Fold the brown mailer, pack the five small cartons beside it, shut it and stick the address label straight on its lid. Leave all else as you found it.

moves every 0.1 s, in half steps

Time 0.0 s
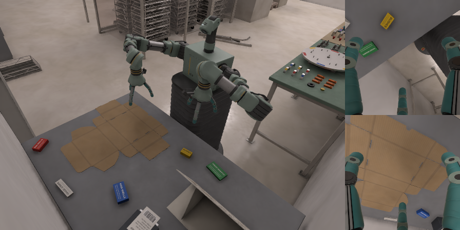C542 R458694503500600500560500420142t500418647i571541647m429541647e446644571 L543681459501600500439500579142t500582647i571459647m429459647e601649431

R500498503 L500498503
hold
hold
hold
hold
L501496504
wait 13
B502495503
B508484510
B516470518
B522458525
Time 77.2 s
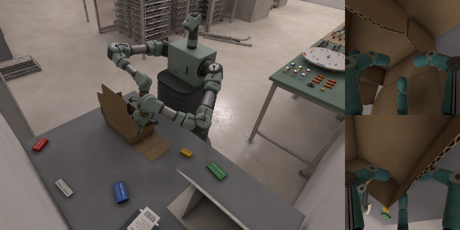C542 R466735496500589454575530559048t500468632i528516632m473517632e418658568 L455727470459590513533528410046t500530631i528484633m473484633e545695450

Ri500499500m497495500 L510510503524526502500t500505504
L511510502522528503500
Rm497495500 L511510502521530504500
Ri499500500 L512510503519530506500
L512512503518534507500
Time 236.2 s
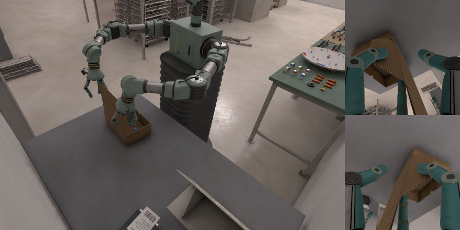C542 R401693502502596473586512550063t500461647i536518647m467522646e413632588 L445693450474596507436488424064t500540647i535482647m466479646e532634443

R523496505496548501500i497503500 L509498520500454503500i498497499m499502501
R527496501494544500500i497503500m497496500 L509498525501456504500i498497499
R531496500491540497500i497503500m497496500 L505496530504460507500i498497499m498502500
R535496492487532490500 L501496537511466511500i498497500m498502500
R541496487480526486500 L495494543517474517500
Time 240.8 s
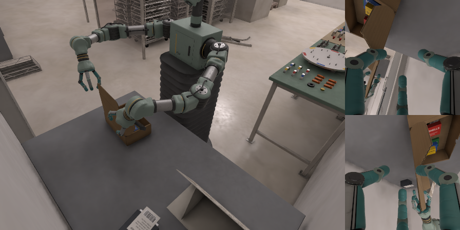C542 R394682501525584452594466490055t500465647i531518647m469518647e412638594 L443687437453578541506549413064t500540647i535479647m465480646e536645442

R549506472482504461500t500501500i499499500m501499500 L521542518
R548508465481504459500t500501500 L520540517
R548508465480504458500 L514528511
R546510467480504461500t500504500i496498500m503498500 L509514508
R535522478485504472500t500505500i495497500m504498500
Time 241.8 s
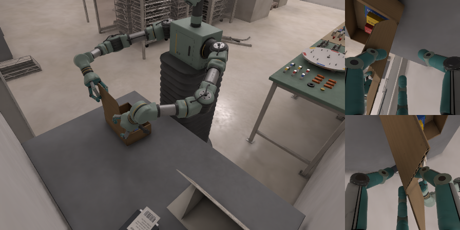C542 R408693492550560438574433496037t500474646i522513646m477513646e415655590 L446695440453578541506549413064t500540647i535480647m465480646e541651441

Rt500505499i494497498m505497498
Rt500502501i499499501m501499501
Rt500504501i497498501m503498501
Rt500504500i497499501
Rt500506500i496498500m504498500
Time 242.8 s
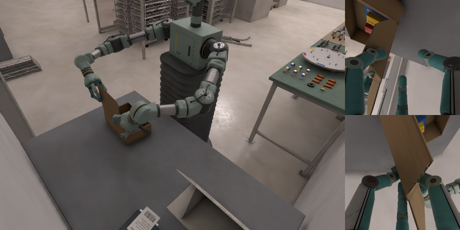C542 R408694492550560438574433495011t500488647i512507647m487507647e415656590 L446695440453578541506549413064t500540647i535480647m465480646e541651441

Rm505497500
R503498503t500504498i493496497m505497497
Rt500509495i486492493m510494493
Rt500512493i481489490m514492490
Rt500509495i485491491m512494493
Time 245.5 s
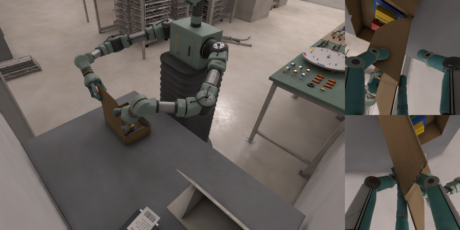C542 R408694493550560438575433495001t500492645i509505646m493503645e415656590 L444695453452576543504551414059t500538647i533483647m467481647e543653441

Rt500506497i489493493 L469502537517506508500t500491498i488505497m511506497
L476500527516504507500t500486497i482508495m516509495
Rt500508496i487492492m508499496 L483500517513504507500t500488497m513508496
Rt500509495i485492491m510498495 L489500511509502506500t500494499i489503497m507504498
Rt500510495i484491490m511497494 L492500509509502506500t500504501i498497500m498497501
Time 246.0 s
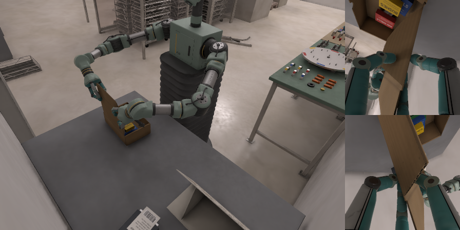C542 R407694493550560438575433495001t500492645i509504646m493503645e415656590 L440696457450570551499559419030t500524643i521490644m480490643e538657444

Rt500508496i486492492m509498496 L492500509507502504500i501497501m496496502
Rt500509495i485491491m510498495 L492498509509502503500i501497501
Rt500510495i485491490 L492500509507502504500
Rt500509495 L493500507507502504500
Ri485492491m509498495 L494500506
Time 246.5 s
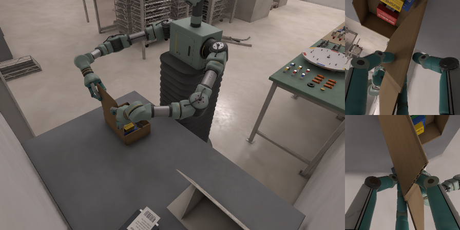C542 R407694493550560438575433495001t500493645i509504646m493502645e415656590 L438696459449565556496563423039t500529645i524488644m476487645e536659445

L496500504506500503500t500497500i496500500m502501500
L494498503506500503500
Rt499508496i486492492m508499496 L496498501506500503500i495501500m503501500
L494498503504502504500t500498500i495501500m503501500
L496498501504502504500t500498500m503501500
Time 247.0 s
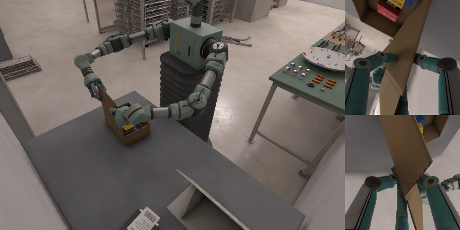C542 R408694493550560438574433495001t500493645i509504646m493502645e415656590 L436696459449562559494566425032t500526645i521490645m479488645e535660446

Ri487492491 L497498503t500497500i496501499
L497498503504500501500i496501499m503501499
Rt499507496i487492492m507500497 L499498504t500498500i496501499m503501499
L500498503501500501500t500498500i495501499
L501498504t500498500i495501499m503502500
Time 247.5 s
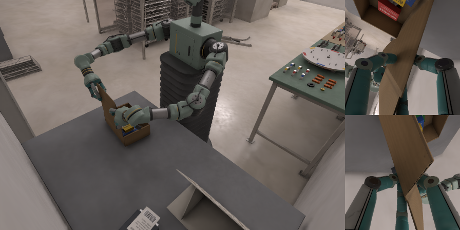C542 R408694493550560438574433495001t500492645i509504646m492503645e415656590 L435696459448560561493568427027t500522645i519491644m482489644e533660447

Rt499508496m508500497 Lt500497499i494502498m504502499
Lt500496499i493502498m505503499
Lt500495499i492503498m506503498
Rt499506497i488493493m506501498 Lt500495499i491503497m507503497
Rt499504498i491494494m504502499 Lt500495499i490504497m508504497
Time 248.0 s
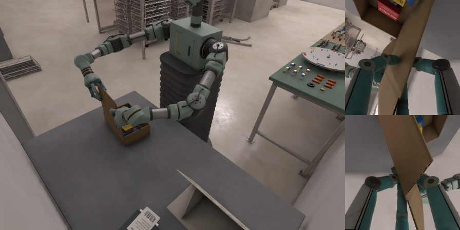C542 R408694493550560438574433496001t500492645i509505646m492503645e415656590 L435696459448560561493567426015t500516643i514493644m486493643e534660447

Rt499504498 Lt500495498i490504496m508504497
Rt499504498m503502499 Lt500496499
Rt499504498i491494495 Lt500496499i491504496
Rt499504498
Rt499504498 Lt500496499m506500499
Li491505496
Li490505495
Lt500495498i489506495m507501497
hold
hold
Lm507500497
hold
L501496504i489507494
hold
Lm508500497
hold
Lm508499498
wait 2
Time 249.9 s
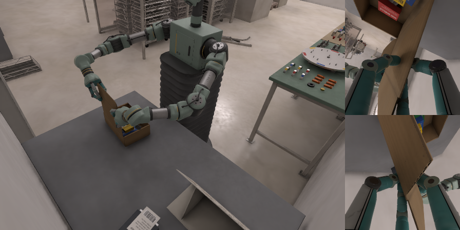C542 R408694493550560438574433495002t500492645i509505646m492503645e415656590 L435696459448560561493567427008t500512644i512495645m490496643e533660447

Rt500502499i495497497m502501499
Rt500499500i499500500m500500501
Rt500498500i501501500m499501500 Lm507498497
Rt500497500i502501500m497502500
Rt500496500i503502500m496503500
Rt500491500i507504499m492505500 Li488507493
Rt500484501i513508500m486509501
Rt500486501m489508501
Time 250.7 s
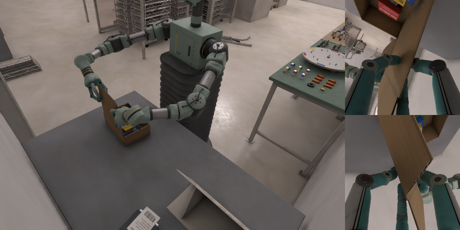C542 R408694493550560438575433495028t500478646i519511646m481510646e415656590 L435696459448560561493567427008t500512644i512495645m490496643e533660447

hold
Lm507497498
Rm498501500 Li487507493
Lt500496499
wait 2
Li487508492
hold
R503484503501500504500t500491500i507504500m493504500
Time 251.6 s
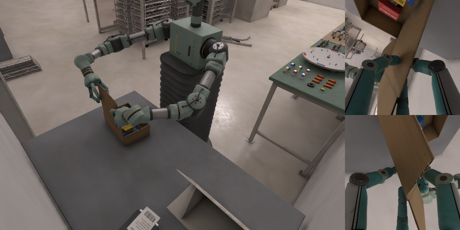C542 R408694493550560438575433495041t500472647i525514647m475514646e415656590 L435696459448560561493567427008t500512644i512495645m490495644e533660447

R503462503504500513500t500488500i510506500m490506500
R501440504509500522500
R500428506512500528500 Lt501497498i486508492
R489436514515500531500 Lt501497498
R472456526516498529500 Lt501497498
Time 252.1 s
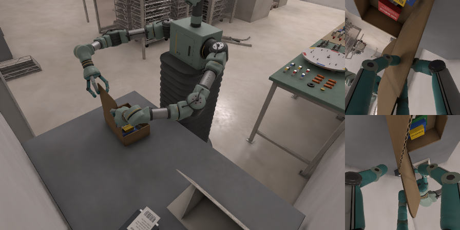C542 R407684494541570442583445492063t500461647i534520647m466520646e413647592 L435696459448560561493567427008t500512644i512495645m490495644e533660447

R458476535515498528500 L503496503
R450488540515498528500 Lm507497498
R447496540515500528500 Lt501497499
R445500542515500528500 Lt501497499
R454508536510504518500 Li486508491
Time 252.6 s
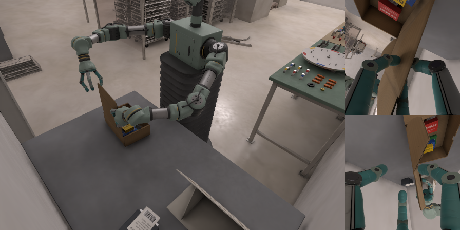C542 R396682501526583450592463488063t500461647i534520647m466520646e412638595 L435696459448560561493567427008t500512644i512495645m490495644e534660447

R462520527504510499500 Lt501497498
R472532517498518482500 Lt501497498
R479542510495522468500 Lt501497498
R487548504495520470500
R494556503 Lt501497499m507496498
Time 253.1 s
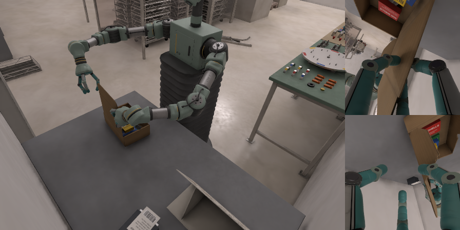C542 R390690504530579447585453477063t500461647i534520647m466520646e412642595 L435696459448560561493567427008t500512644i512495645m490495644e534660447

R511550503497506492500 Lt501497499
R530530504 Lt501497499i485508491
R547512506 Lt501497499
R555500506 Lt501497499
R550498506 Lt501497499
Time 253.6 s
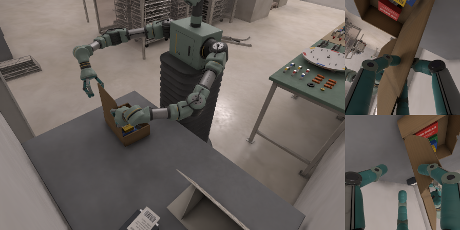C542 R396695505530578446584451476063t500461647i534520647m466520646e412648599 L435696459448560561493567427008t500512644i512495645m490495644e534660447

R533496504 Lt501497498
Lt501497498
hold
Lt501497499
Lt501497499
Lt501497499
Lt501497499
R506498500 Lt501497499
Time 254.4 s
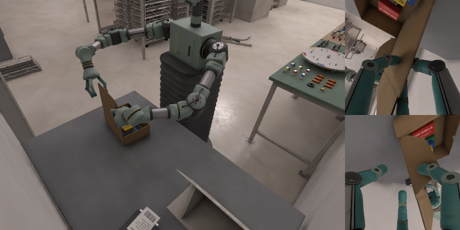C542 R398695505531578446584451476063t500461647i534519647m466520646e412648601 L435696459448560561493567427008t500512645i512495645m490495644e534660447

Lt501497498
Lt501497498
Lt501497498
Lt501497499
Lt501497499
Lt501497499
R506498500 Lt501497498e487492507
R520496494 Lt501497498
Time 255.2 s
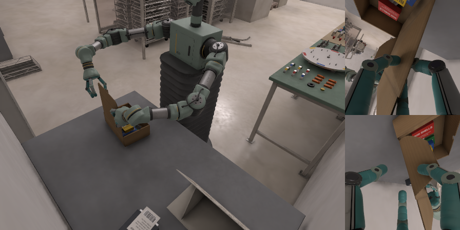C542 R399695505531578446584451476063t500461647i534519647m466520646e412648601 L435696459448560561493567427008t500512644i512495645m490495644e534660447

R535496487t500501500i499500500m501500500 Lt501497498
R543496475493498499500i499501500 Lt501497498m506496498
R541498467487498499500t500503500i497500500m503498500 Lt501497499
R535496461483496495500t500504499i495499499m505497499 Lt501497499
R529498461484494490500t500509498i488495498m510494498 Lt501497499
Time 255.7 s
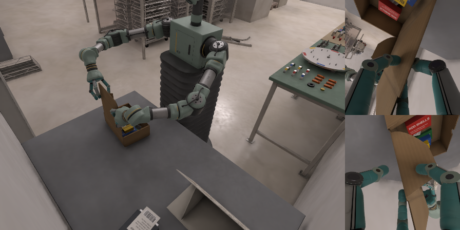C542 R406695499533574442583448481056t500464646i533516646m469518646e413650600 L435696459448560561493567426009t500513644i512495645m490495643e533659447

R521500470487494487500t500513496i482493495m516491495 Lt501495498i483509489m508497497
R514500477491496489500t500512497i483494496 Lt501494497i481510488m510498496
R508500486493498490500t500508498i487496496m510495497 Lt501492496i480510487m512499495
R507500490493498493500t500499501i496500500m500501501 Lt501493496
R507498490494498494500t500495502i501502501m496503502 Lt501493496i482509488
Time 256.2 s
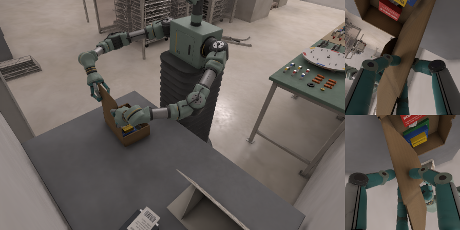C542 R408696495540568439580441487030t500476644i521510644m481510643e414654596 L435696459448560561493567426007t500512644i512495644m490496643e533659447

R507498490494498494500i501503501 Lt501493496i483509489
R507500490494498494500 Lt501493497
R504500493496498493500 Lt501494497
R504500493 Lt501494497i482509489
R503498494496498496500m500501500 Lt501493497m511498496
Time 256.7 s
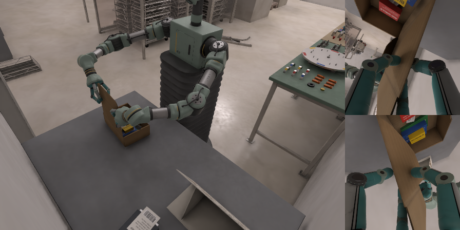C542 R409696493544565438578438490038t500472645i524512645m477513644e415655594 L435696459448560561493567426007t500512644i512495644m490496643e533659447

R503498494496498496500t500503500i496499500m503499500 Lt501493497
R501498496 Lt501494497
R501498496496500496500 Lt501494496i482509488
R501498496496500496500t500502500i495499499m502499500 Lt501494496
R501498496496500496500t500502500m502499500 Lt501494497
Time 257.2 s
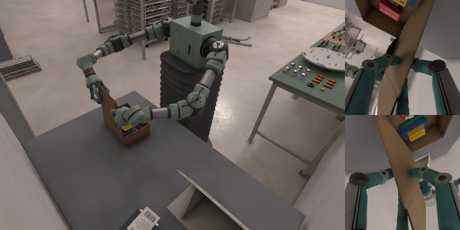C542 R409696492546561436576435492031t500476645i521510645m480511644e415656592 L435696459448560561493567426007t500512644i512495644m490496643e533659447

R503498497497498497500t500502500m502499500 Lt501494497
R503498497t500502500i496500500m502499500 Lt501494497i481509488m511497495
R504498499499500499500t500502500i496499500m502499500 Lt501494497
Rt500502500i496499500m502499500 Lt501494497i482509488
Rt500503499i495499499m503498499 Lt501494497m511497496
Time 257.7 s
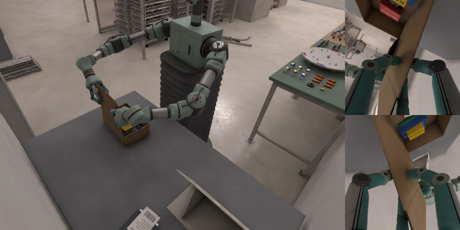C542 R409696491548560436575434494026t500479645i519509645m482510644e416657591 L435696459448560561493567427007t500512644i512495644m490496643e533659447

Rt500504500i494498499m504498499 Lt501494497
Rt500504499i493498498m505497498 Lt501494497
Rt500504499i492497497m506497498 Lt501494497m511496496
Rt500505498i491496496m508496497 Lt501494497i481509488
R503496503t500504499i492497497m506498498 Lt501494497
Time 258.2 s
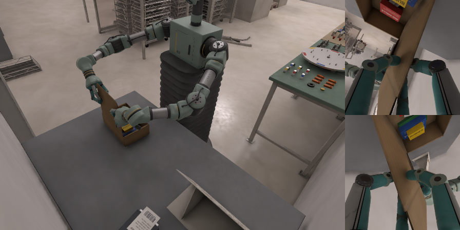C542 R409696491547560436575434494014t500485643i514507644m487506643e416657591 L435696459448560561493568427007t500512644i512495644m490496643e533659447

Rt500504499i491497497m506498498 Lt501498500i487506493m506495499
L503496503500500500500t501498500
Rt500504499i492497497m506498498 Lt501498499i485508490
Rt500504499i492496497m506498498 Lt501498498i484509489m506496498
Rt500504499 Lt501498498
Rt500504499i491496496m506498498 Lt501498499
Rt500505498i490495495m507499498 Lt501498499
Rm507499498 Lt501498499
R506498503499500501500t500505498 L506498503499500501500t501497499i484508490
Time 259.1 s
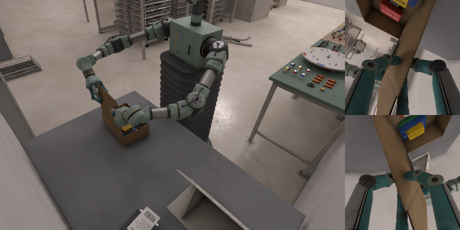C542 R409696491547560436575434494008t500488644i512506644m490504643e416657591 L435696459448560561493568427008t500512644i512495644m490495643e533659447

R517502514490500513500m507499497 L519502512490500513500t501497499
R533506526481500523500t500505498i489494495 L533504524481500523500t501497499
R546508536474500533500 L544508535472500532500t501498499
R550512540471500536500t500506497i488491493m509499496 L549512539469500534500t501497499i483510489m509498497
R549516539469500537500t500507497i487490492m511498495 L549518539469500537500t501495498i482511488m511499496
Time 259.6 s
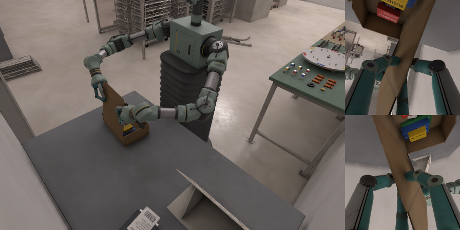C542 R413697495540559430583444500007t500489644i512506644m490504643e415662604 L440697463441560555485558420008t500512644i512494644m489494644e546665444

R546522536469500537500t500508496i485489490m512497494 L546522536469500537500t501494497i481512487m513500495
R544528535468500536500 L544526535469500537500t501494497i481511487
R544532535468500536500i484489490m511499495 L543532533469500537500t501495497i483511488
R543536533468500536500i485489490 L541536532469500537500t501495497
R539536529471500536500t500505497i489491493m508499496 L539538529471500536500t501496498i486508491m508501496
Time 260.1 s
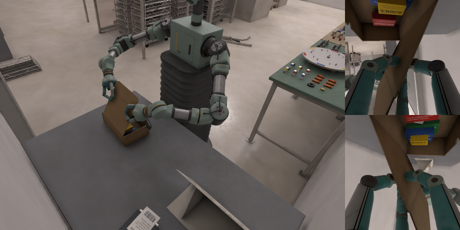C542 R421701502526550417594468510005t500490643i512506644m492503642e419670621 L448701470426553543472534410007t500511643i512494645m491494643e564674445

R529528519479500524500t500502499i496497498m503500499 L527528521478500526500t500499500i495503498m503500499
R516516510489500514500t500499500i500501500m499500500 Lt500501500i500499500m499500500
Rt500498500i501501500m498501500 Lt500503500i501499500m497499500
Rt500496500i502501500m497502500 Lt500504500i502499499m496498500
Rt500495500i503502499m496503500 L503502500t500505500i503499499m496497500
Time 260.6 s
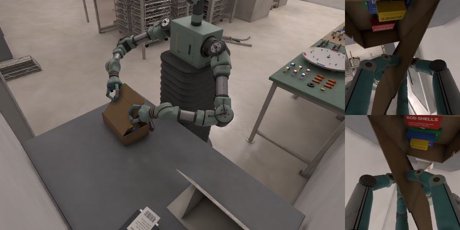C542 R425705505519544412598482513010t500488643i515508645m490503642e422674626 L452705473420546537469520407013t500513643i515492645m488494643e570678447

Rt500489502i507504500m490507502 Lt500510502i506497501m493495502
Rt500487503i508505501m488509504 Lt500512503i507496502m493495503
Rt500488503i507505502m487510504 Lt500512503i507496502m492495503
Rt500491502i505504502m490508503 Lt500509502i505496501m494495502
R501498501501502499500t500496501i505504502m492508502 L501498501501498499500t500508501i505496500m493494501
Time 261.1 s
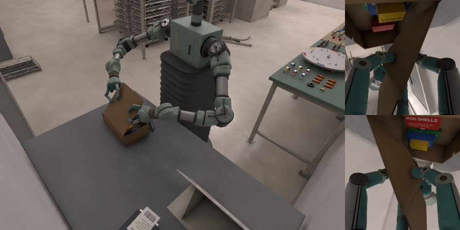C542 R425705505519544412598482513041t500472647i525514646m475514647e422674626 L452705472420547537469519407038t500528647i524487647m478489646e570678447

R496502507510504496500t500501500i504503501 L504502499503494491500t500502500m495494501
R490506516523508491500t500501500i503502500m496504500 L507506493503488483500t500499500i503497500m496494501
R486512520531510485500m499501500 L511512489505486472500t500497499m499497500
R485518524537512482500t500501499i498499499m501499499 L515516487508486466500t500495498i494503498m507504497
R486520523538512478500t500500499i498499499m504496499 L518518484514488463500t500494498i490506497m510507496
